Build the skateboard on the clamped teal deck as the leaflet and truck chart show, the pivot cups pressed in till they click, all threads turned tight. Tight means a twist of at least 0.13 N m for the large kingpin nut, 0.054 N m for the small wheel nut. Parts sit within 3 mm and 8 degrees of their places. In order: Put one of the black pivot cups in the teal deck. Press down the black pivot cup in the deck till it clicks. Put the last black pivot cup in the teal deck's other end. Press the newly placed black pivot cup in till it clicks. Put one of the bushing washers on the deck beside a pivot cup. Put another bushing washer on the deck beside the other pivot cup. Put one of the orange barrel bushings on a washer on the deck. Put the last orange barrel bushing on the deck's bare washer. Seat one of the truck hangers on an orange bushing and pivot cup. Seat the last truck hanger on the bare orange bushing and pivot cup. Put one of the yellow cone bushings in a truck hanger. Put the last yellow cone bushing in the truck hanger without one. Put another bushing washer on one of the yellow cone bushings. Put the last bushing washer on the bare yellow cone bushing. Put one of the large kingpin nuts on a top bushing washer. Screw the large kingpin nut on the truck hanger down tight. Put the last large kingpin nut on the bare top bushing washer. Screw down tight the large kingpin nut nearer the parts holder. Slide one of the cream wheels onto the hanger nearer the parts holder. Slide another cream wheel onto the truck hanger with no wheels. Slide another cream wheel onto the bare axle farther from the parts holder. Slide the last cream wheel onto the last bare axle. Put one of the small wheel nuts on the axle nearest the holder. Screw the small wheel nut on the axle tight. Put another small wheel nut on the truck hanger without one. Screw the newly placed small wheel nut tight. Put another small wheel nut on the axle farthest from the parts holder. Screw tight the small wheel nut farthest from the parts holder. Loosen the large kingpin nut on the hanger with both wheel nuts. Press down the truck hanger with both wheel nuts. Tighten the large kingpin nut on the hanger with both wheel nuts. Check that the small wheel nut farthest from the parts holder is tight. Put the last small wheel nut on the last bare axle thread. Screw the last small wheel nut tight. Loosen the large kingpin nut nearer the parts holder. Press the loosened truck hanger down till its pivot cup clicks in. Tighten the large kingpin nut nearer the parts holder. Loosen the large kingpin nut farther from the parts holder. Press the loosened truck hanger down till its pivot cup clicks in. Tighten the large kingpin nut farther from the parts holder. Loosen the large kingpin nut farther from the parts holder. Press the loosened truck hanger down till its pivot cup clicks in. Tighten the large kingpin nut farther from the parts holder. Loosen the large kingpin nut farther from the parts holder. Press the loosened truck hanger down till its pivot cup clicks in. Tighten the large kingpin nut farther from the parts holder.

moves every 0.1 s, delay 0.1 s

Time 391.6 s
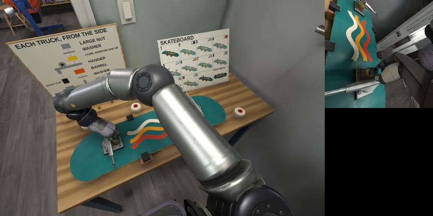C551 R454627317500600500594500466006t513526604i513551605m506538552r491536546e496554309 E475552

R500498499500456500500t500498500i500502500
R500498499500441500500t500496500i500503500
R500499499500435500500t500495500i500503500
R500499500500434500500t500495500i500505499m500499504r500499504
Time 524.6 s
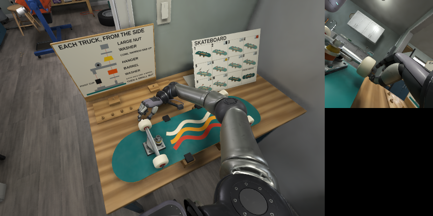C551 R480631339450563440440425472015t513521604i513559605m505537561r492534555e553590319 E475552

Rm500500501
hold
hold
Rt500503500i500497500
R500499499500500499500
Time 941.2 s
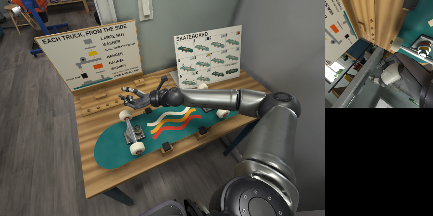C551 R461600347409459511459591497015t512520604i512559605m506537562r491534555e576575311 E475552

R469495453552470495500
R474498453553469496500
R479501455554468497500
R485504457555468498500e476470509
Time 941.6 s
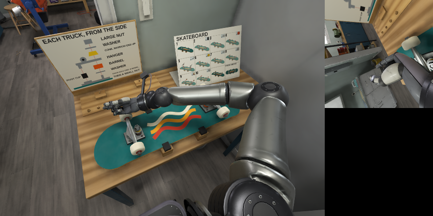C551 R452599329413474458458583537015t512520604i512559605m506537562r491534555e569571315 E475552

R492508462555467499500e468449507
R498510467554467500500e469444503
R504512474554467501500e471450499
R508513481552467501500e476457495
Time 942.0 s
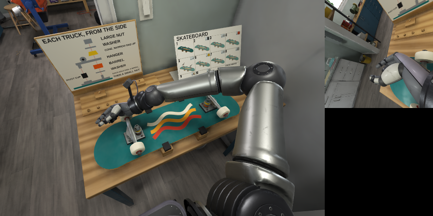C551 R450602316436513424439552560015t512520604i512559605m506537562r491534555e560558318 E475552

R513513487550467501500e478460492
R515513493548468501500e480462490
R518511499546469500500e481462487
R520510504544470500500e483463485
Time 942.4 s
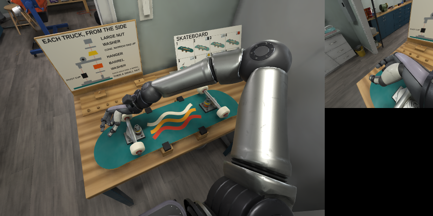C551 R455608312464556425416516552015t512520604i512559605m506537562r491534555e552544316 E475552

R521507509541471499500e484465483
R522504512538472499500e486468482
R522501515535474498500e487470481
R521499516532476498500e488473481
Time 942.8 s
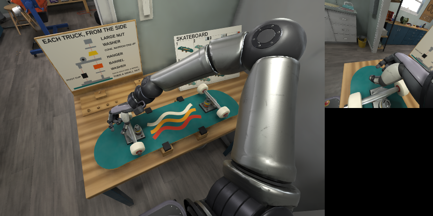C551 R463612316485586451403498525015t512520604i512559605m506537562r491534555e547533311 E475552

R520497517529478498500e489476481
R518496516526480498500e491479482
R517495516522482497500e492482484
R515494514519485497500e493484486
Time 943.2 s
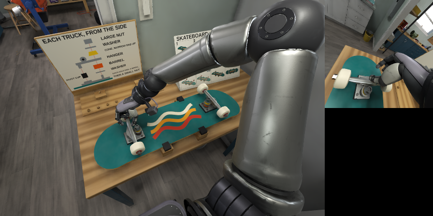C551 R470611323495598480400495499015t512520604i512559605m506537562r491534555e544524305 E475552

R512494512515488498500e495487488
R509495509512491498500e496490490
R507496506509493499500e497493492
Re498496495
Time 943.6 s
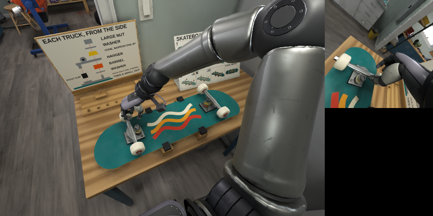C551 R474610327499600496401499485015t512520604i512559605m506537562r491534555e543520300 E475552

R502498501503498499500
R500499500
hold
hold
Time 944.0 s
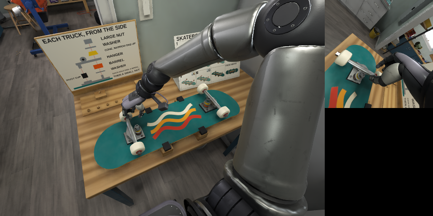C551 R475610328500600500402500482015t512520604i512559605m506537562r491534555e542519299 E475552

R499512499
R499524499
R499534499
R499535500
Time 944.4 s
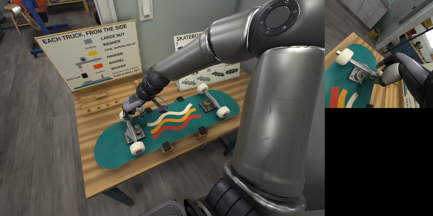C551 R475614328500600500402500482015t512520604i512559605m506537562r491534555e542520301 E475552

R499525500
hold
hold
hold
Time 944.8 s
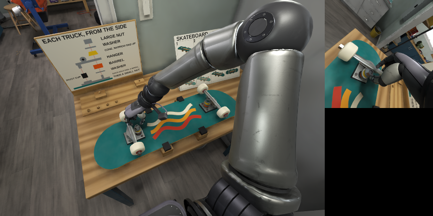C551 R475622328500600500402500482015t512520604i512559605m506537562r491534555e541526306 E475552

hold
R499503498
R498507498500503500500
R498508498500520500500
R498506499500541500500
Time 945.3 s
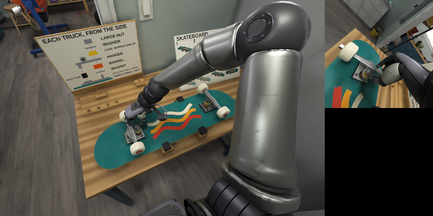C551 R475623328500600500401500483015t512520604i512559605m506537562r491534555e541526307 E475552

R499503499500556500500
R501501499500563500500
R501500499500565500500e492494495
R501500499501565499500
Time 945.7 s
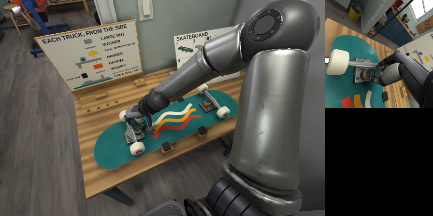C551 R474625328500600499407500536015t512520604i512559605m506537562r491534555e542524305 E475552

R501500499501565499500
R501500499501565499500e458496496
R501499499501565499500
R500499499501565499500
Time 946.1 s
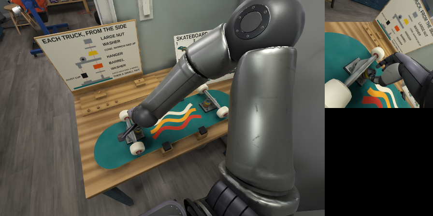C551 R475625328500600499456500590015t512520604i512559605m506537562r491534555e533522303 E475552

R500499499501565499500
R500500499500565500500
R500500498500564500500
R500500498500564500500
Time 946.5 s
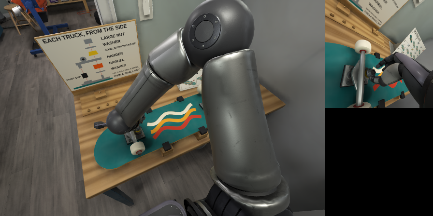C551 R475625329500600500530500595015t512520604i512559605m506537562r491534555e518524302 E475552

R499500498500564499500
R499500497500565500500
R499500497499565500500
R500500498500561500500
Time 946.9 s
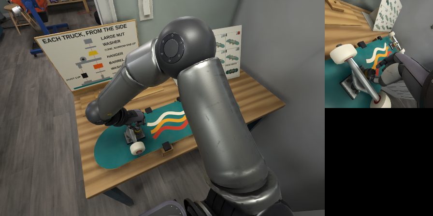C551 R475625328500600500587500550015t512520604i512559605m506537562r491534555e509531304 E475552

R500503499499544500500
R500506499
hold
hold
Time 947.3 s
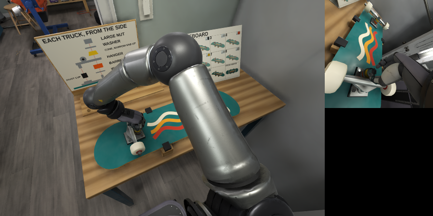C551 R475626328500600500600500496015t512520604i512559605m506537562r491534555e507537308 E475552

hold
hold
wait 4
R501500499t500504500i500495500
R501501499501499500500
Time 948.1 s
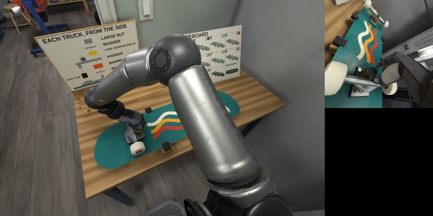C551 R475626328500600500600500495015t512521604i512559605m506537562r491534555e507538308 E475552

Ri500495500
R501501499500498499500t500503500i501494500
R500500499500498499500t500503500i501495500
R500500499500496500500t500498500i501494500
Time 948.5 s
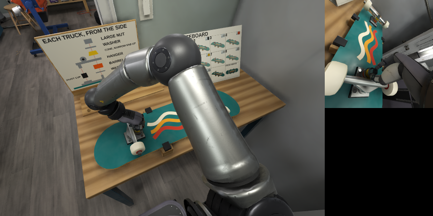C551 R476627328500600500600500496008t513524604i513552606m506537562r491534555e507538308 E475552

R500500499500490500500t500501500i500498499
R500499499500482500500t501513496i502486495m500500499r500500499
R500499500500474500500t503527489i505475487m500500497r500500498
R499499499500471500500t504535483i507468481e501488493
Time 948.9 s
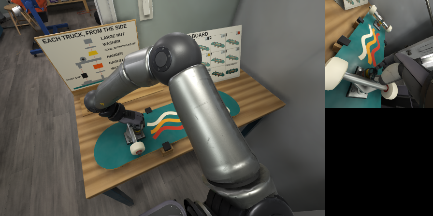C551 R476627328500600500600500509006t513524604i513550605m506537562r491534555e507537308 E475552

R500499499500478500500m500500497r500500498
Ri507468481m500500497r500500498
Rr500500498
Rt499532484m500500497r500500498
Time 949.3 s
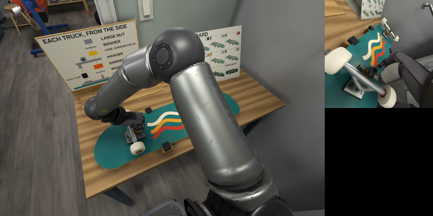C551 R476627328500600500595500532004t517526604i513549605m506537558r491534552e507534306 E475552

hold
Rt498532483i507468480m500500497r500501498
R500499501500497500500
R500499501500493500500
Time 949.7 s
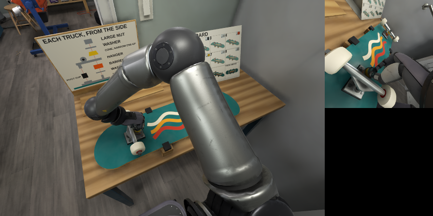C551 R476627328500600500595500532004t517526604i513549605m506537555r491535550e507534306 E475552

R500499501500491500500m500501498r500501498
hold
hold
Rt497532484r500501499
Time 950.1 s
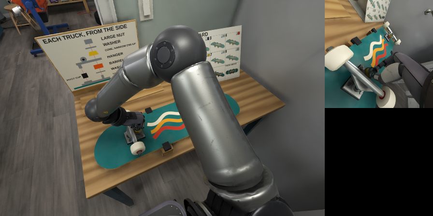C551 R476627328500600500592500539005t517526604i513549605m506538553r491536548e508533306 E475552

hold
hold
R500499500500494500500
R500499501500490500500t496532484i507467480
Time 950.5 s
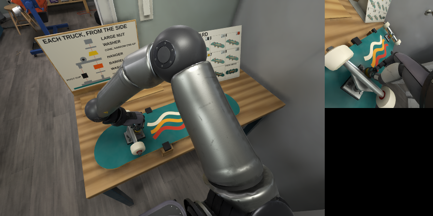C551 R476627328500600500592500540005t517526604i513549605m506538553r491537547e508533306 E475552

hold
hold
R500499500501498500500
hold
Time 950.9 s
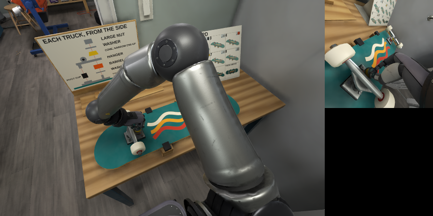C551 R476627328500600500588500547005t515526604i513549605m506538553r491537547e508533305 E475552

hold
R500499499
hold
R500499498499497500500t503530485i506469481
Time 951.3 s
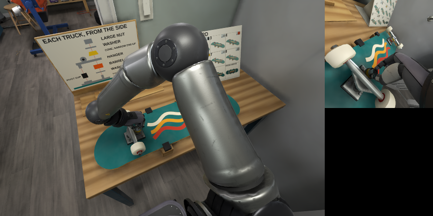C551 R476627328500600500588499548005t509527604i514549605m506538553r491537547e508532305 E475552

R501499498499482500500t504527488i505472484
R501499498499466500500t506525490i505474486
R501499497500453500500t507523491i504476488
R501499497500447500500t508523491i503478488
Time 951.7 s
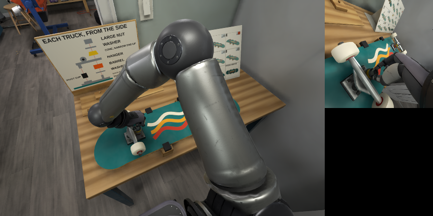C551 R476627328500600500575500566004t506526603i514548605m506538553r491537547e510531304 E475552

R501499497500445500500t508523491i504479489e523482493
R501499497500445500500t507522492i504479490
R501499497499445500500i503480490
R501499497499445500500
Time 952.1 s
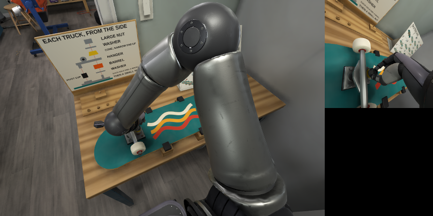C551 R475627329500600501523499597005t509525604i513548605m506538553r491537547e516525303 E475552

R501499498499445500500
R501499497500445500500i504480491
R501499497500445500500
R501499497500445500500t503522492
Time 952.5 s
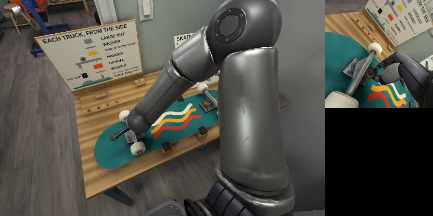C551 R475627329500600500461500592005t511526604i513549605m506538553r491537547e528523303 E475552

R501499498500445500500
R501499498500445500500
R501499498500445500500
R501499498500445500500
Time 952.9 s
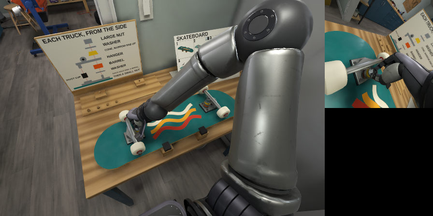C551 R475627328500600500415500552005t511526604i513550605m506538553r491537547e540524305 E475552

R501499498500445500500
R501499498500448500500e502514511
R502499499500462500500
Rt504520492
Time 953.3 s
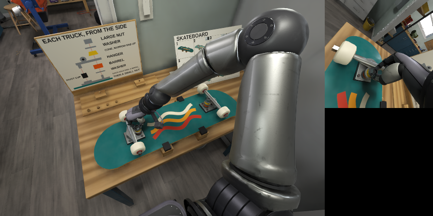C551 R475627328500600500400500494005t511527604i513550605m506538553r491537547e544529308 E475552

R501499499500492500500
hold
hold
hold
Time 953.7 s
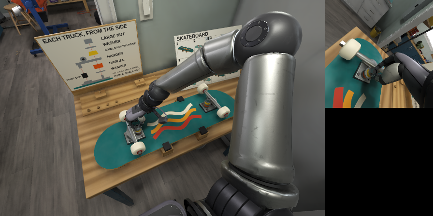C551 R475627328500600500402500482005t511527604i513550605m506538553r491537547e543530310 E475552

R501499499500498499500t502510497i502488496
R501499499500500499500t499500500i500499500
R501499499500518500500t500498500i500501500
R500499499500540500500t500497500i500502500
R500499499500557500500t501496500i500503500
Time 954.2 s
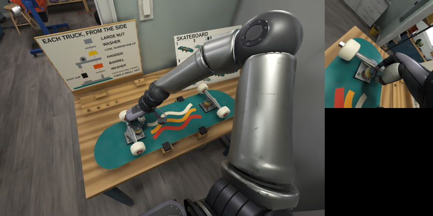C551 R475627328500600500400500491008t511525604i513553606m506538553r491537547e543530309 E475552

R501499499500565500500t501495500i500506499m500500502r500499502
R501499499500567500500i500506499m500497504r500499504e482487491
R501499500501567500500m500499505r500499504
R501499500501567499500i500502500m500500505r500499505e460491493
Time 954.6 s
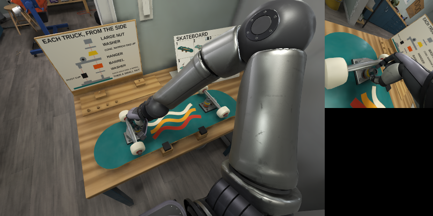C551 R475627328499600499420500560015t512520604i513558605m506536555r491536550e541525306 E475552

R501500499501567499500m499500505
R501500499500567499500i500499500m499500505r500499503
R500500499500567499500r500499502
R500500499500567499500
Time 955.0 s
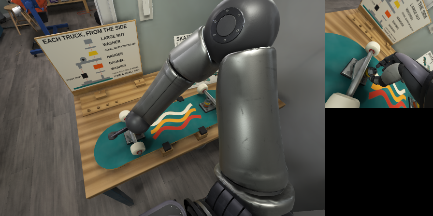C551 R476627329499600500484500599015t512520604i513559605m505536561r491535554e527522303 E475552

R499500498500567499500
R499500497500567500500
R499500497500567500500r500500501
R499500497500567500500
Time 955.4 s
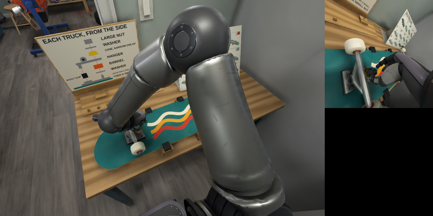C551 R476627329499600500558500581015t512520604i513559605m505536562r491534555e513526302 E475552

R499499498500567499500
R499499498499566499500
R500500498499566500500
R500500498500566500500
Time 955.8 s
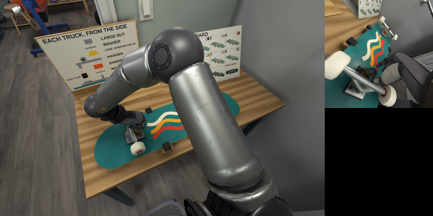C551 R476627328500600500598500517015t512520604i513559605m505536562r491534556e507534305 E475552

R500500499500567500500
R499499499500567500500e520525523
R499499499500563500500e533528527
R500499499499545500500
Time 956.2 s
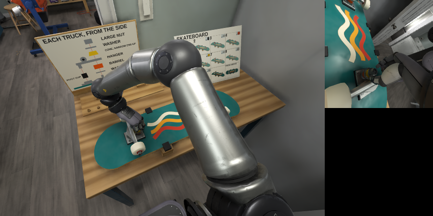C551 R476627328500600500583500444015t512520604i513559605m505536562r491534556e508542311 E475552

R501499500499525500500
R500499499500509500500
hold
hold
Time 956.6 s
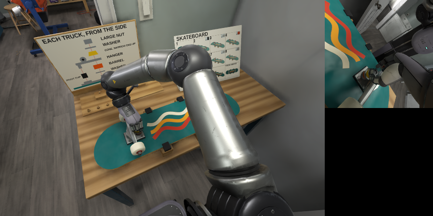C551 R475627328500600500562500421015t512520604i513559605m505536562r491534556e515547316 E475552

hold
R500500499500499500500t501504500i500496500
R499501498500498500500
hold
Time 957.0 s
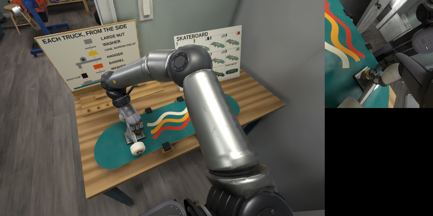C551 R475627328500600500562500422013t512521604i513558605m505536562r491534556e516547316 E475552

R499500498500498500500t500503500i500496500
R499499499500498500500i500496500
R500499499500495500500t500502500i500496500
R500499499500482500500t500498500i500496500
